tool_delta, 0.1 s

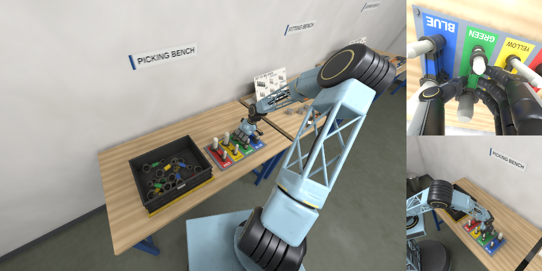R 281 801 722, -11 98 14, -73 1 -68, 17, tips 0 -25 175, 30 20 178, 0 15 178, -30 11 178. Base. Camera 1669, 0 74 68, 100 0 0

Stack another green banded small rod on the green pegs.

R505501527500500500485t500525490i500494498m500483493r500483492 B500500500
